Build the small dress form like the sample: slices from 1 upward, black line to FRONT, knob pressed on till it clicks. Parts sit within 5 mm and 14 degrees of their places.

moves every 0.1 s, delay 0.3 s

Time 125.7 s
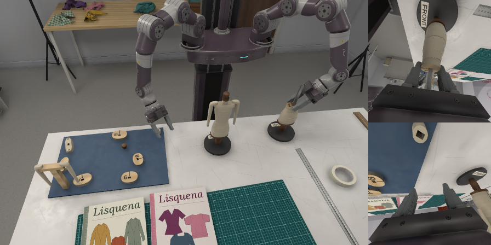C547 R475720436540579453581494559065e464609481 L627693461434574491513500401043e643592496

R458513474496514501500
R472510482497510501500
R486505490498506501500
hold
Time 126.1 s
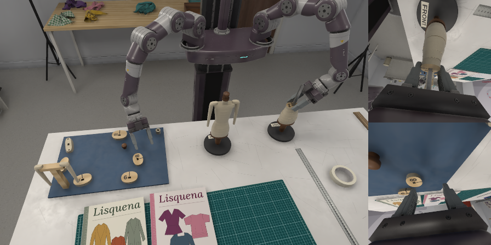C547 R450727422527576441592498539065e457622481 L627693461434574491513500401043e643592496

hold
R500498500
R500500499 L499501502501500500514
R503507494
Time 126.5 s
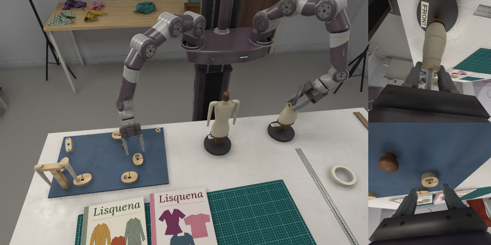C547 R443730417521574437595499530065e456628481 L627693461434574491513499401043e643592496

R507514488
R508518486
R505517487 L502498501
R503511493 L508493502
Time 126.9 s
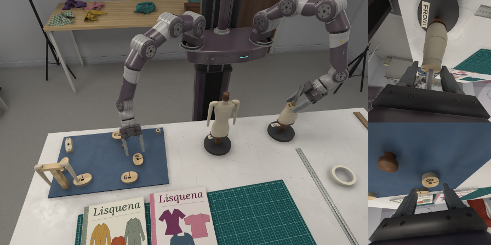C547 R443731416520574436595500530065e456629480 L627694461434574492513500401057e643593496

R501503498499501501460 L516488503
R500499502499501501460 L523483504
R500498502500500500460 L529482505
R501498501500500500490 L534487505
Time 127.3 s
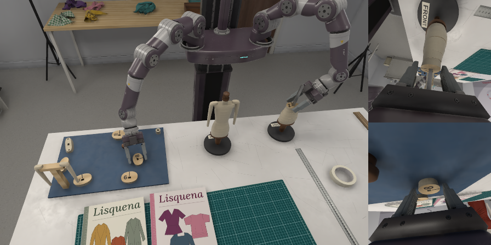C547 R446738410521575437595499530065e459638478 L628693461434575492513500401057e643592497

R501497500500500500490 L538494505
R501487501500500500490 L543499506
R501475501 L544501506
R504465501500498500500 L536501506
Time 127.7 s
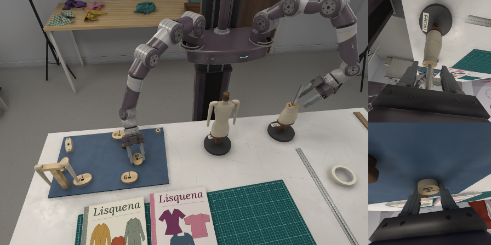C547 R445738410520574436596500530046e459637478 L639686463434575491513500401057e648591501

R510461501501495500500 L525501505
R524457499502491499500 L512500503
R539455497502487498500
R551456495502484497500
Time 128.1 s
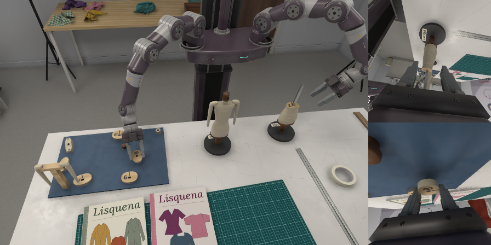C547 R446730410520574436595500530046e459629478 L656686465434574492513501401057e656597503

R557457495503483497500
R560459496503484498500 L501499501499500500500
R562460497503484498500
R562461497502484497500
